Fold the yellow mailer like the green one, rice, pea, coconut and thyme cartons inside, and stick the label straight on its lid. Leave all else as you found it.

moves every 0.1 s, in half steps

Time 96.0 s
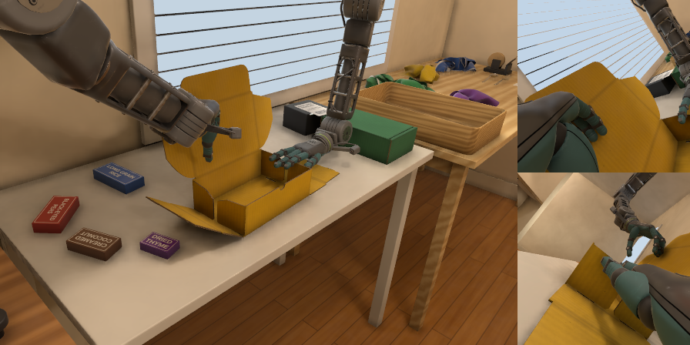C527 R532635499460578453449438440027t555604574i527641599m505650606r480646596e572526554 L481590461501587550497550413068t515495624i521412626m504412625r488412622e448506351

Rm500504495r499492509 L545504436500502500500
Ri507493508r499492509 L519506422498508500500
Ri508493507m500499500 L476508421498514500500
Rm500499500 L452510418498518500500
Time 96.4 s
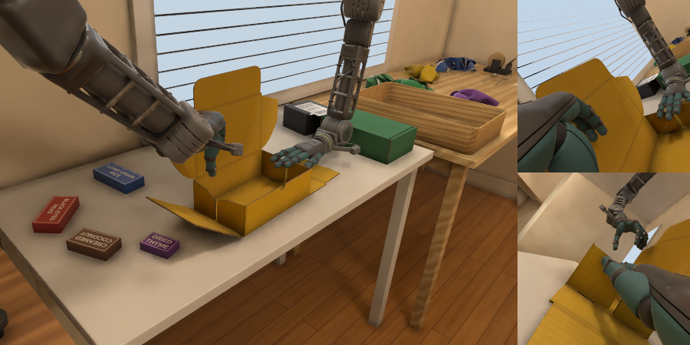C527 R532635499460578453449438440027t555604574i526644597m505649608r482646597e572526554 L482592446505587549491549414068t515495624i521412626m504412625r488412622e443498349

Ri508492508m500499500 L440514417498520500500
Ri508492508m500506493r498492509 L440516419498522500500
Rm500507491 L439518421498522500500
Ri508492508 L439522421496524501500
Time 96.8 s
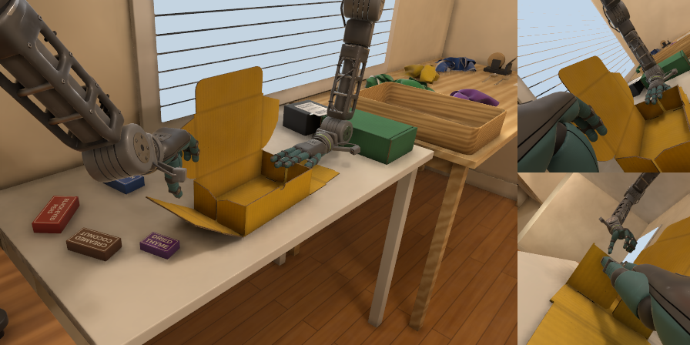C527 R532635499460578453449438440028t555604574i526644596m505651605r484646597e572526554 L469595429512588547477548416068t515495624i521412626m504412625r488412622e432488350

Rm499500500r496491509 L441528422496526501500
Rm500499500 L443536424498528500500
L450548430498532500500
Rm500504495 L456560439496534501500
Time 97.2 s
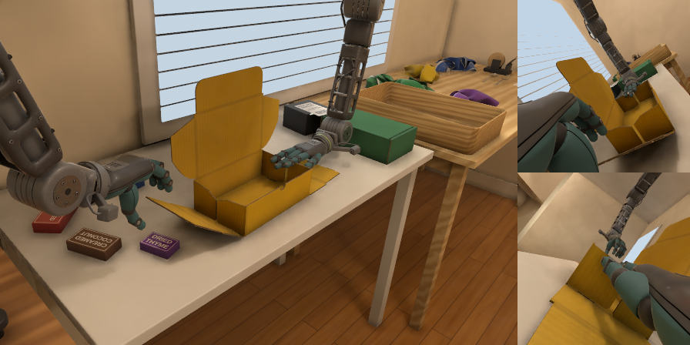C527 R532635499460578453449438440027t555604574i526644596m505648609r484644598e572526554 L458604414521588542459547422068t515495624i521412626m504412625r488412622e429486352

Rr495493507 L469574454496534501500e495558534
Ri509491508 L484588472498534500500e498578547
Rm500504495 L494570489498526500500
Ri508491509r495493507 L501534494498512500500
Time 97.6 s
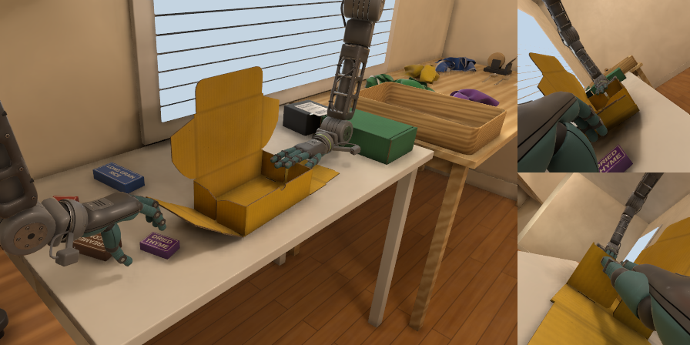C527 R532635499460579453449438440028t555604574i528644596m504650606r483645598e572526554 L455619409529589536443546432068t515495624i521412626m504412625r488412622e429500360

Ri508491509
Ri507491509
Ri507490510r495493507
hold
Ri507490510
hold
L503500497
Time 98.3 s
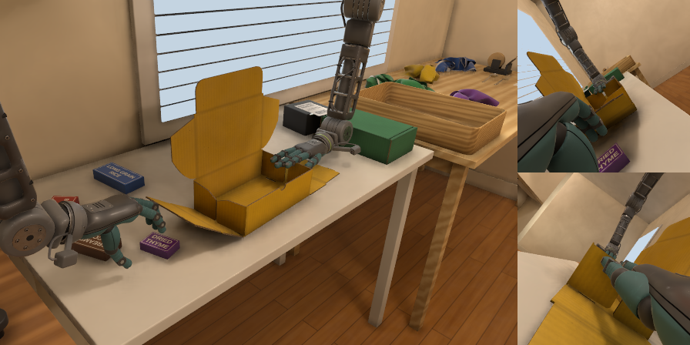C527 R532635499460578453449438440028t555604574i527644596m504650606r482645598e572526554 L455619409529589535443545431068t515495624i521412626m504412625r488412622e429500360

hold
hold
Ri506489511 L504498501t500501500i500499500m500498500r500498500
Rr495494506 L515490516t500502500i500498500r500497500
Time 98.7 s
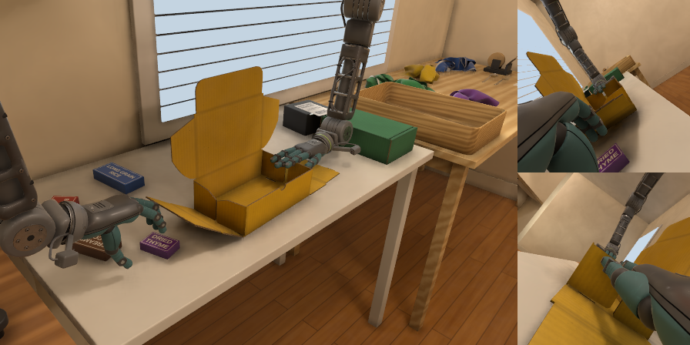C527 R532635499460578453449438440028t555604574i527644596m504650606r482644598e572526554 L455619409529589535443545431068t515495624i521412626m504412625r488411622e429500360

L530482531t500505500i500495500m500495500r500495500
L536478541
L538476541t500506500i500495500m500494500r500495500
L548476551m500491500
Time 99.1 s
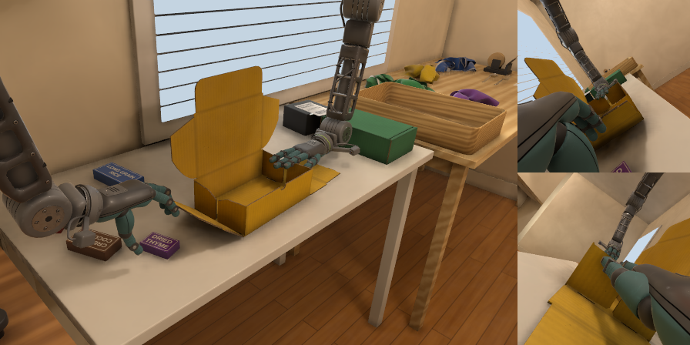C527 R531635498460578452450438440027t555604574i527643597m504650606r482645597e572526554 L460614415529589536443546431077t515500624i521406626m504410625r488406622e428497359

L553476557t500502500m500491500
L549480556
L549486556i500499500m500500501
Ri503493507r497492508 L549488556t500495501i500502500m500504501
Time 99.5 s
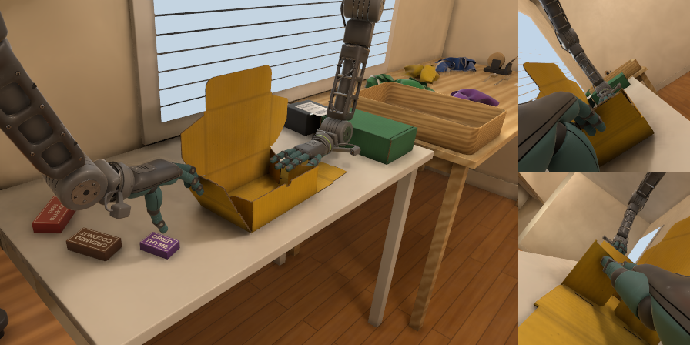C527 R532635498460579453450439439026t555604574i529641599m504650606r481646596e572526554 L471609427529589536444546431085t515502624i521404626m504401625r488404622e428497359

Ri503494506r498492508 L546486553t500489501i500505500m500506500r500501500
L546486553t501482501i499509501m500506500
Ri503494506r498492508 L542488550t501481500i499510501m500506500
Ri502494506r498492508 L528494531500502500500t500509499i500496499m500498500r500501500
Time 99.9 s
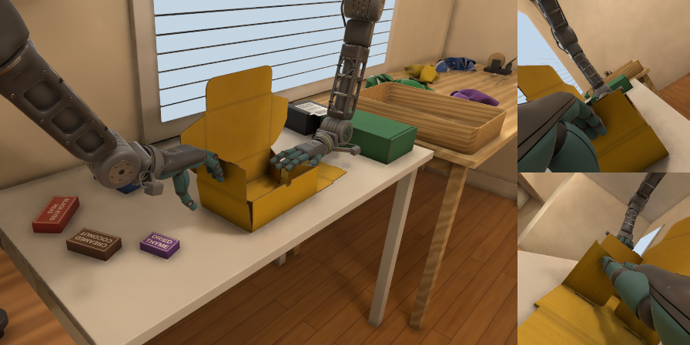C527 R532635498460579453450439439027t555604574i528642599m504650606r482644598e572526554 L480606438529589535443545431059t516485626i520413627m504410626r488404622e428501361

Ri502495505 L510498510m500495500
Rr498492508 L502500500m500494500
Lm500495499
Ri502496505
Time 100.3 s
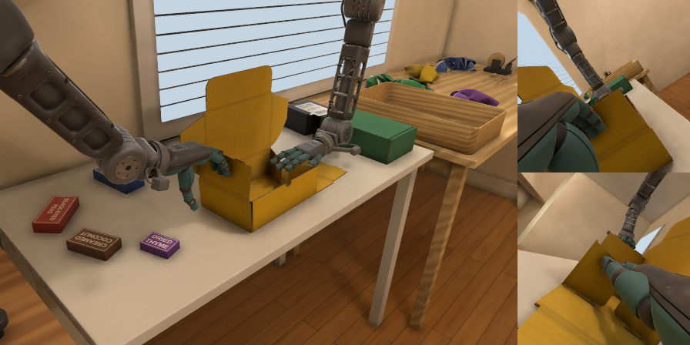C527 R532635498460579453450439439027t555604574i528642598m504650606r482644598e572526554 L481606440529589535443545432080t515500625i521406625m504406625r488405622e428501361

Ri502496504
Ri502496504r498492509
Ri502491509 L502500502
Ri502490510r498494507
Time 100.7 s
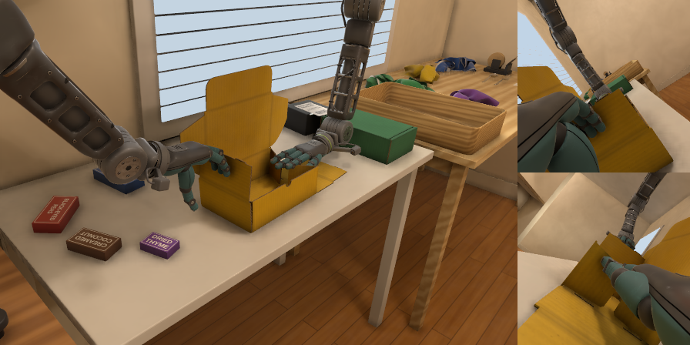C527 R532635498460579453450438439028t555604574i527644597m504650606r482644598e572526554 L481606440529589535443545432081t515501625i521406625m504405625r488405622e428501361

Ri503494505r499494507
Ri503495504r499494506 Lm499499501
Ri504495503r499494506
Rr498494507 L502500502
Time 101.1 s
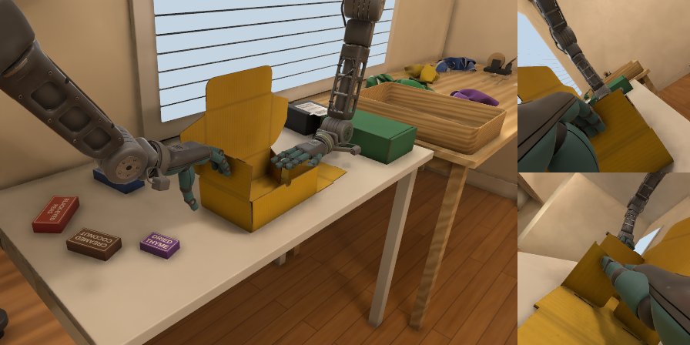C527 R532635498460579453450438439028t555604574i527643598m504650606r483645597e572526554 L481606440529589535443545432081t515501625i521406625m504404626r488405622e428501361

Ri503492506r498493507 L511502515500502500500
Ri503497502 L523502527500504500500t500498500i500502501m500503500r500502500
L528506533503504497500t500494501i500505501m500501500
Ri503499501r498492509 L528510531506502493500t500484501i500510501m500503500r500505500
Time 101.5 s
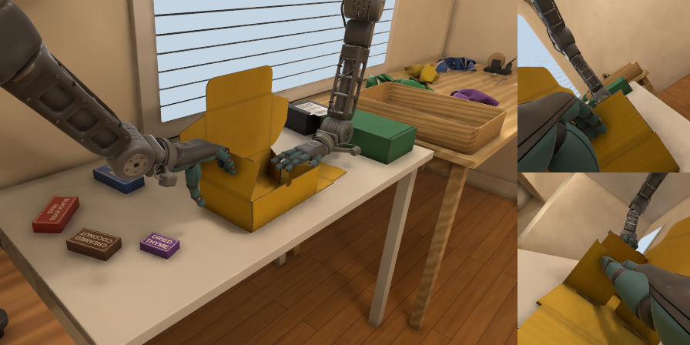C527 R532635498460579454450439439026t555604574i527641598m504650606r483646596e572526554 L484607444530589535442547433075t515499625i521410626m504408626r488406622e428504364

Ri503499501 L528512531508500491500t501472498i500515499m501506499
Ri502500501r498491510 L527514528508500493500t502464494i499520498m501508499
Ri502500501r498491510 L517510516505500497500t500511499i500493499m500498500
Lm500495501
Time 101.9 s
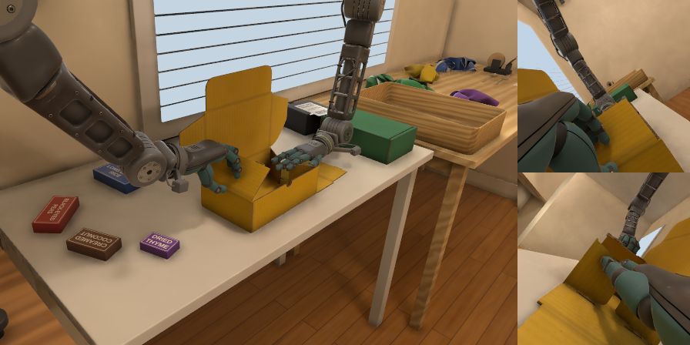C527 R532635498460579454450439438028t555604574i528644596m504650606r483647595e572526554 L489608450535585540444553436035t516470623i520425625m504417624r488410622e431510367

Ri501497503 L502504498500500500500m500492501
Ri501497504r498490511 Li501491500m500494501
L502502502
Lm500495501
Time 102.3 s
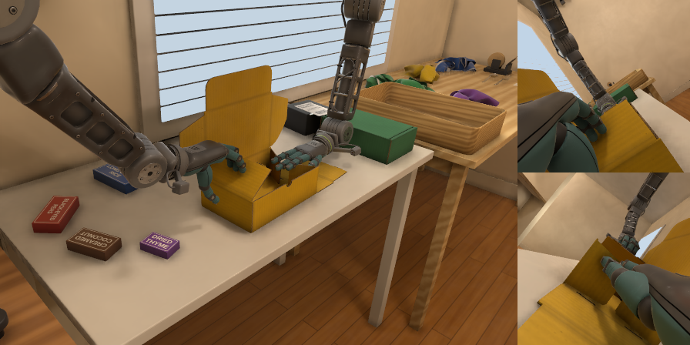C527 R532635498460579454450439439028t555604574i527644596m504650606r482647596e572526554 L489609450535585540444553436070t515495624i521408625m504411625r488410622e431511367

Ri501496505m500499500 L502502502t500498500i500504500m500500501r500502500
Ri501495505m500503496r498490510 L507508506t500494500i499503500m500501500
L512516511t500486500i499507501m500504500r500504500
Ri501496505r498489511 L514520513t501475497i499513500m500508499r500504500
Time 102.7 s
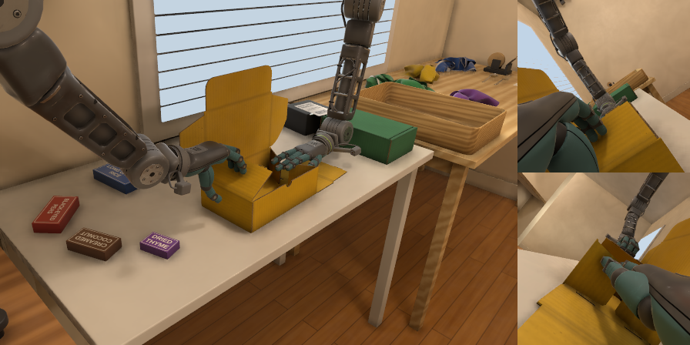C527 R532635498460579454450439439027t555604574i526642597m504649607r483645597e572526554 L490610451535585540444553436062t515489624i521412626m504413625r488413622e432512368

Ri502497504r498489510 L512518513498500502500t502472495i500517499m500511499r500505500
Ri502496505 L510516510492500507500t501478495i500516498m500512499
Ri503496505r497490510 L509512508487500512500t499514502i501501500m500503501r500505500
Rr498489510 L514508513485500513500t499520503m500499501
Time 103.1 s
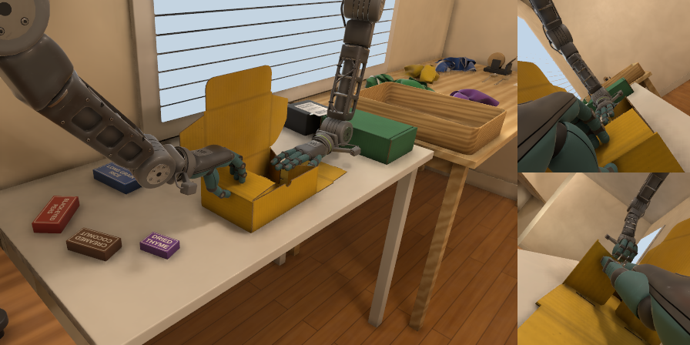C527 R532635498460579454450439439028t556604574i526644597m504650607r482643598e572526554 L492612452531588536442548434031t516471622i521426625m504424624r488418622e432514370

Ri503497504 L514510513485500513500i500497500m500499501r500505500
Rr498490510 L509510508483500513500t500505501
Ri503495506r497490509 L507510506483500515500t500495500i500503500m500502501r500504500
Ri503494506r497491509 L507514508480500518500t500490499i500504500m500500501
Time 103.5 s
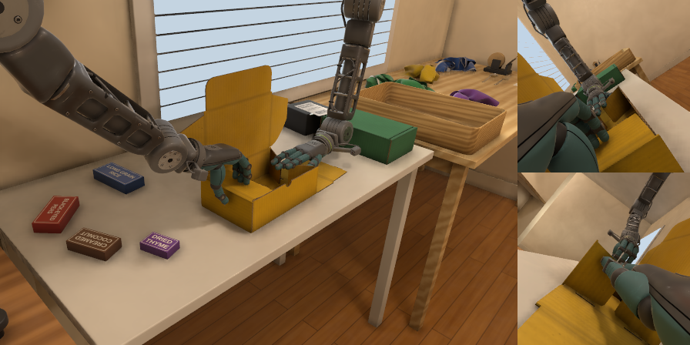C527 R532635498460579453450439439028t556604574i527645595m504650606r483643599e572526554 L493614454523594526438535429047t515486625i521423625m504424625r488423622e429514374

Rr497491509 L507520506475500521500r500504500
L505526505473500523500
Ri503495504r497492508 L505530505473500523500t501493499i500503500m500503500r500505500
Rr497492508 L503530503475500521500m500504499
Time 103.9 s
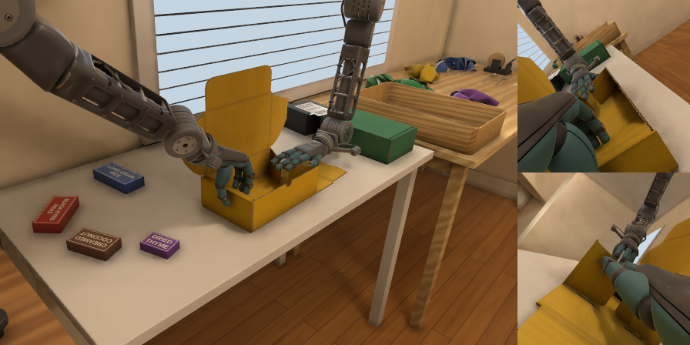C527 R532635498460579454450439439027t556604574i527642598m504650606r482644598e572526554 L494619455508599509435512425041t515482624i521427625m504424625r488428622e422515387

L500530500480500518500t501493499m500502499
Ri503498503r497492508 L498524498485500513500t500491499i500503500m500502500
L498516498490500508500t500491499i500504499m500502500r500501500
L497510497t500491499i500505499m500503500r500502500
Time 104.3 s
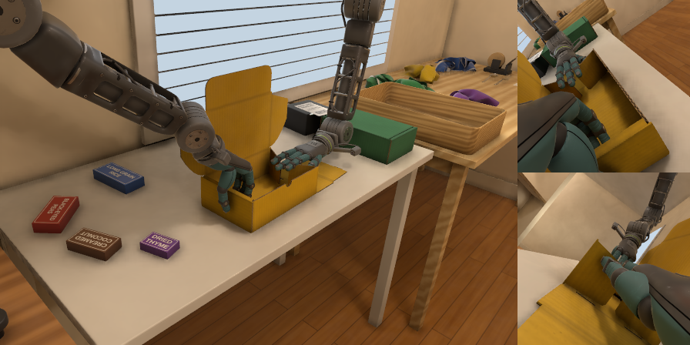C527 R532635498460579454450439439027t556604574i527643597m504650606r482645597e572526554 L493623454498600498435497424034t515477624i521430625m504428625r488430622e421517395

L497506497498500502500t500490499i500506499m500503500
L497504495498500502500t500489498m500503499r500502500
Rr498492509 L498504498498500502500t501489498i500506499m500503500r500502499
L498504498498500502500t501489498i500508499m500504500r500502499
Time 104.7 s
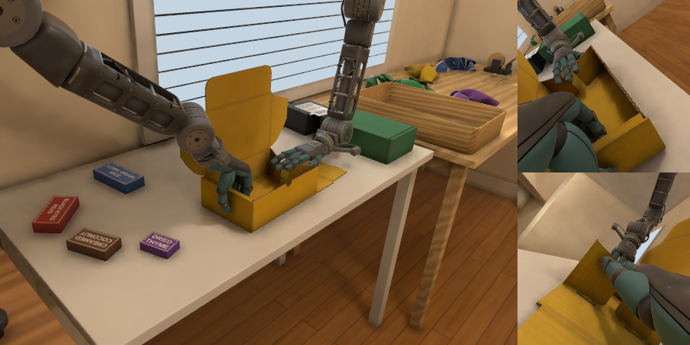C527 R532635498460579454450439439028t556604574i527643597m504650606r482645597e572526554 L493624453497600497435495425025t515472623i521433625m504431624r488432621e420517396

L498504498t501489498
Ri502496504r498491509 L498504498t501488497i499509498m500504499
Rr498492509 L498504498498500502500t501486496i499509497m500504499
Rr498491510 L498502498t501486496i499509497m500504499r500501500
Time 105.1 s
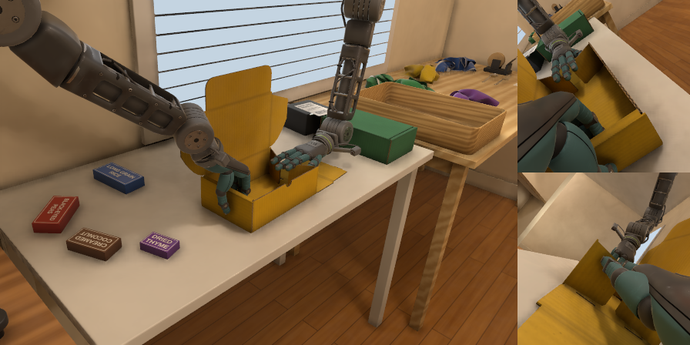C527 R532635498460579454450439439027t556604574i527643597m504650606r482646596e572526554 L492624453496600495435494425015t515467622i521438624m504436624r488434621e420517396

L498502500t501487496i500508497m500503499
Rr498491510 L500500500508500493500t501486496i500508498m500503500
Ri502496504 L500498500515500487500t501486496i500508498r500501500
L500498500520500482500t501485495i500508498m500503500
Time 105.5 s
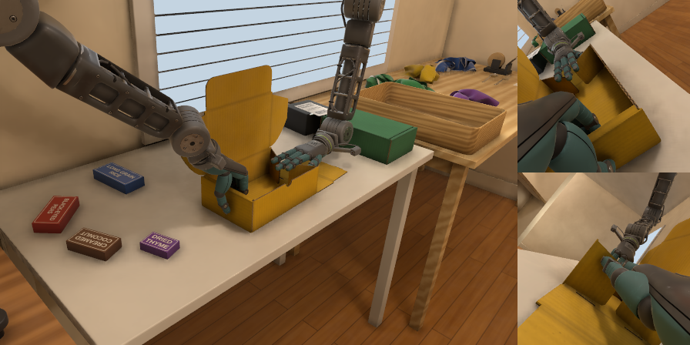C527 R532635498460579454450439439027t556604574i527642598m504650606r482647596e572526554 L491624452499600500434499425006t515463622i521443623m504440623r488435621e421516393

Rt499500500 L502498500520500482500t501484494i500508497m500504499r500502500
L502498500520500482500t501483494i499510497m500504499
Rt498501501 L502496500523500480500t502481493i499511496m500504499r500502500
Rt499501501i502497504 L502496500523500480500t502480492i499513495m500504498r500502500
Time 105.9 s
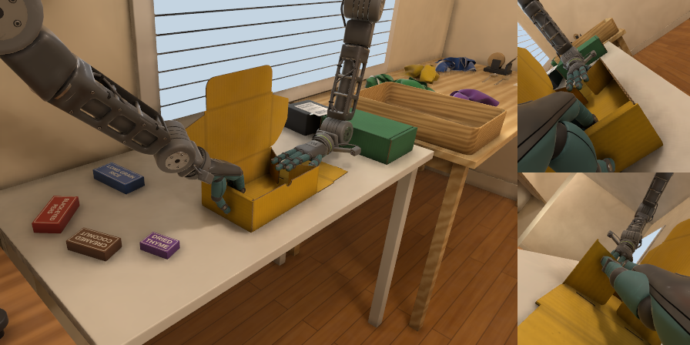C527 R532635498460579453450439439027t556604574i527642598m504650606r482646596e572526554 L491624452512598514436518426005t515462622i520443624m504442624r488437621e426516381

Rr498491509 L502496500520500484500t502479491i500514494m500506498r500502500
Ri502497504 L505496503505500495500t503478491i500515494m500507497r500502500
Ri502497503 L507496506490500508500t503477490i499516493r500502500
Rt501499501i502497504r498490509 L507496508483500515500t503476489i499517492m501508496r500502499
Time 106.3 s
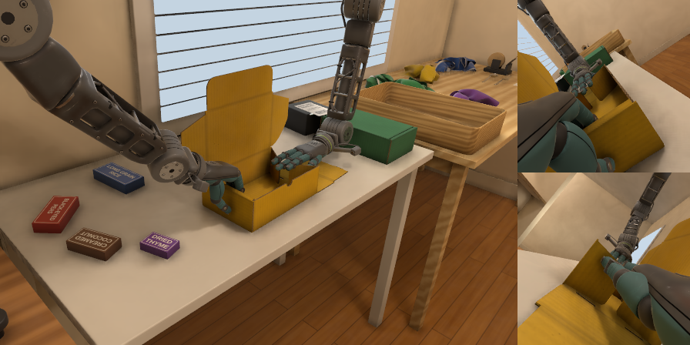C527 R532635498460579453450439439027t555604574i527644597m504650606r483645598e572526554 L491624452515597517436523426004t515461622i521443624m504442624r488439621e428517379

Rt500500501 L507498506480500516500
L505498505487502512500t503474488i500518492m501509496r500502500
Rt501499500i502496504r497490509 L504498501495502505500t503473487
Ri502496505r497491508 Lt502471486
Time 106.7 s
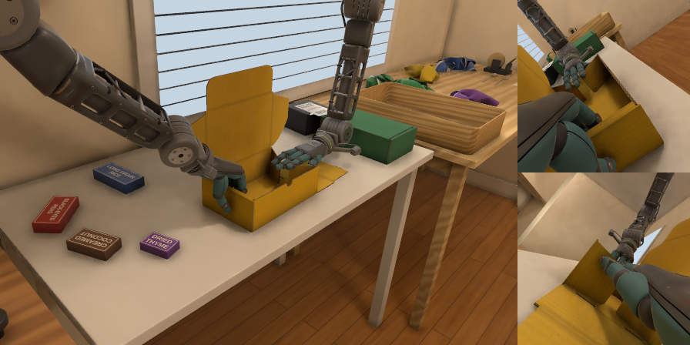C527 R532635498460579453450439439029t556604575i527645595m504650606r483642600e572526554 L491624453506599508434510425003t516462623i525444624m505443624r488441620e423516386

Rt499500500i502497504 Lt502470485m500508496r500503499
Ri501497504r497492508 L504498499498500500500t502472486i494516493
Rt501500500 L504500499493500505500t501477490i494513494m500506497r500502500
Ri501495506 L506500501488500510500t500481492i495511495m500505497r500501500
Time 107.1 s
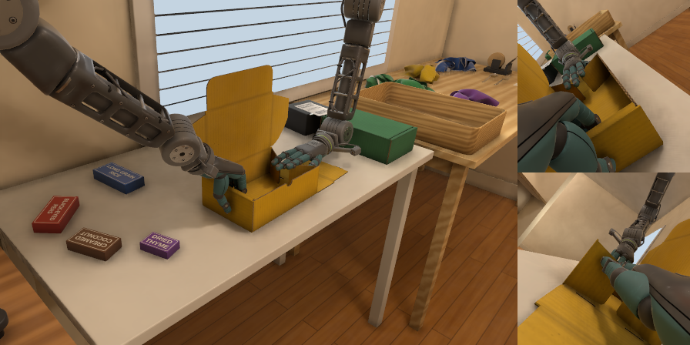C527 R532635498460579453450439438029t556604574i527646594m504650606r482643599e572526554 L491624452505600506435508425004t515462623i522444624m504443624r488442620e422516388

Rt499501500r497492508 L503502503485500511500t501484494i498510496m500504498
Ri502495506r497493507 L503504503485500513500t501486495i499509496
Ri502495505r497493507 L503506503484500515500t502487495i500508497
Rt501500500r497494507 L502506502485500513500t502487496i500507498m500503499
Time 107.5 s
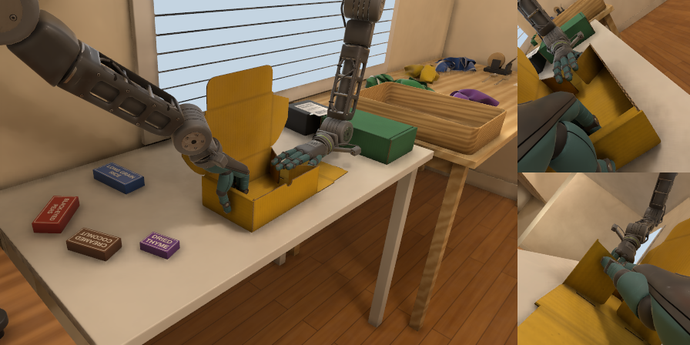C527 R532635498460579453450439438028t555604574i527645595m504650606r482643599e572526554 L492624453496600496435494425004t515463623i521444624m504444623r488442620e420516397

Ri502496504 L500506502488500508500t502488496i500506498m500502499
Ri502495505r497494507 Lt501488496i499505498
Rr497493507
Ri501495505r497494507 L498504498500500502500
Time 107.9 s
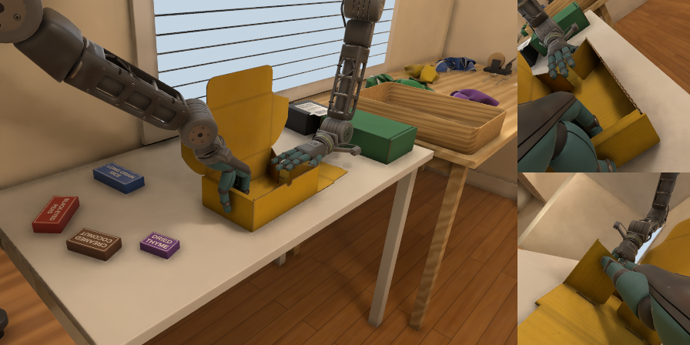C527 R532635498460579454450439438027t556604574i527643597m504650606r482646596e572526554 L492624453493599491435488425005t515464623i520445624m504444623r488443620e419516401

Ri501495505r497493508 Lt501488496i500504499
Ri501496504
Rt500500501i502496504r497492509 Lt501489497
L498504498505500497500t501495499i500502499m500501500
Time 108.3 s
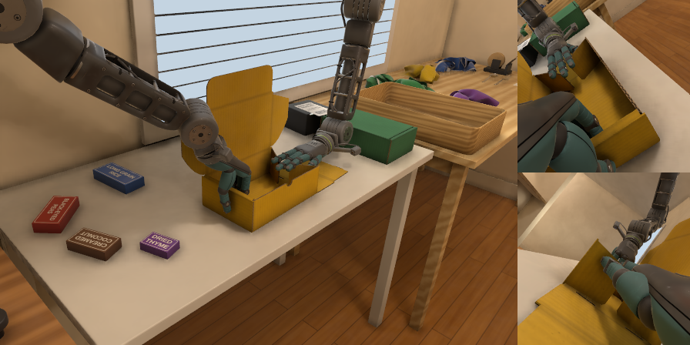C527 R532635498461579453450439438027t556604574i526642598m504650606r482647595e572526554 L492624453492599491435488425005t515464623i521444624m504444623r488443620e419516401

Ri502497504r498492509 L497504497512500490500t500501500i499500500m500499500
Rt497501500 L497504497512500490500t500502500i500498500m500498500r500497500
Ri502497504 L497504497505500495500t500504500i500496500m500495500r500495500
Rt500499500 Lt500504500i500496500r500495500
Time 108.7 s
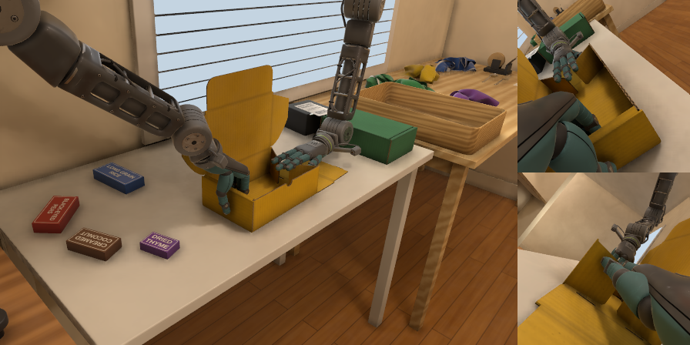C527 R532635498461579453450439438027t554604575i527643597m504650606r482647596e572526554 L492624453497600497434496425011t515467624i520442624m504441623r488440620e420516396

Rt501499500 Li500497500m500497500
Rr497492508
hold
Rt501500500r498492508
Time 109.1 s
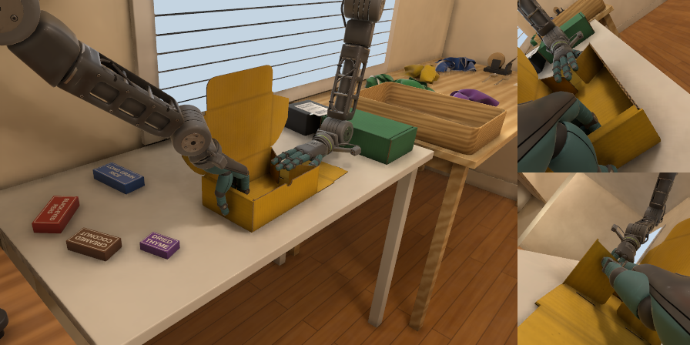C527 R532635498461579454450439439028t555604574i527644597m504650606r482645597e572526554 L492624453497600497434496425017t515470624i520438624m504438623r488437620e420516396

Rt502500500r498491508
R503510503 Lt500496500i500496501m500496502r500502501
R503506503m500499500r497491508
R503504503m500503496r497491508 Lt500497501r500500501
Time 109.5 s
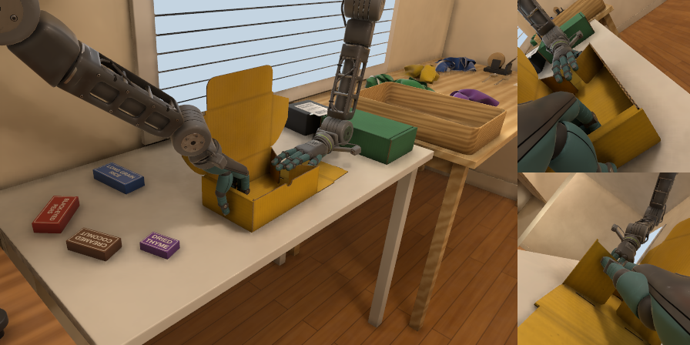C527 R533635498461580454450439438027t556604575i527643597m504648608r483642599e572526554 L492624453497600497434496425017t515466624i520435625m504434625r488438622e420516396

R503502503t502499500 Lt500497501r500498500
R503496503 Lt500497500
R503482503t501500499r497494506 Lt500495500
R505468505i501497502 Lt500498499m500499500
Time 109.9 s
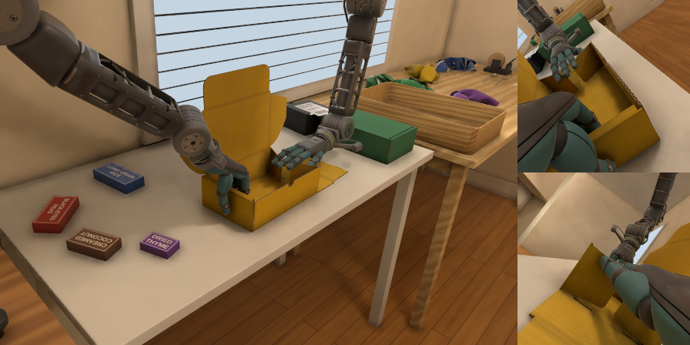C527 R533632499462581455449441438026t557603574i528640601m504650607r480636605e574524557 L492624452497600497434496425015t515464625i520434625m504433625r488435622e420516396

R505456507t499501500i500499500r499499502 Lt502486495i500508498m500503499r500502499
R513454505500504498500i499503496r501504497 L499500496t503474488i500515495m500508497r500504499
R543468507501514494500r502507494 L490500481500504498500t504467483i500519493m501510497r500505498
R576486508504526491500t501500500i499503498r502508493 L481500467500510498500t504474486i499518493
